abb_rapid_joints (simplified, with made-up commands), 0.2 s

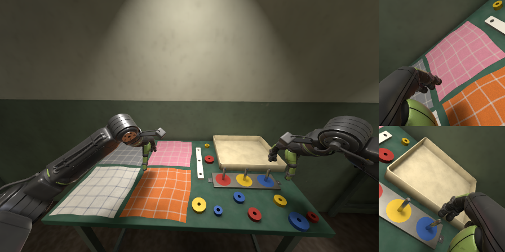R joints 73 67 -47 116 -111 90 -139, 473 -311 978, 0 0 -100, 100 0 0, 73, tips 15 3 124, 24 90 125, 6 92 125, -10 40 66, -21 39 59. L joints 72 41 -51 107 53 -98 49, 534 189 952, 0 0 -100, -100 0 0, 96, tips 15 12 123, 21 -106 124, 4 -106 125, -13 -107 122, -28 -104 102. Torso joints 311. Base. Camera 114 3 1311, 90 4 -44, 4 -100 0
T_ROB_R: MoveAbsJ [72.7,66.6,-47.4,115.7,-111.1,90.0,-138.6], v10, fine, tool0;
T_ROB_R: g_MoveTo 73.4;
T_ROB_R: Set_thumb [15.1,2.6,124.4];
T_ROB_R: Set_index [23.9,89.7,125.4];
T_ROB_R: Set_middle [6.0,92.4,125.4];
T_ROB_R: Set_ring [-10.1,39.9,66.4];
T_ROB_R: Set_little [-21.0,39.2,59.5];
T_ROB_L: MoveAbsJ [72.5,40.9,-50.8,106.7,52.6,-97.6,49.2], v10, fine, tool0;
T_ROB_L: g_MoveTo 96.0;
T_ROB_L: Set_thumb [15.1,12.0,123.1];
T_ROB_L: Set_index [21.1,-105.7,124.2];
T_ROB_L: Set_middle [4.0,-106.2,125.3];
T_ROB_L: Set_ring [-12.5,-106.9,121.5];
T_ROB_L: Set_little [-28.1,-104.4,102.2];
Set_torso [310.6];
Set_base [0.0,0.0,0.0];

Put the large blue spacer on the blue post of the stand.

T_ROB_R: MoveAbsJ [67.3,75.4,-46.2,121.2,-108.6,84.0,-138.6], v300, fine, tool0;
T_ROB_R: g_MoveTo 71.6;
T_ROB_R: Set_thumb [15.1,2.9,124.4];
T_ROB_R: Set_index [23.9,91.0,125.4];
T_ROB_R: Set_middle [6.0,90.5,125.4];
T_ROB_R: Set_ring [-10.1,40.4,64.9];
T_ROB_R: Set_little [-21.0,38.7,59.8];
Set_base [-0.1,0.2,0.0];
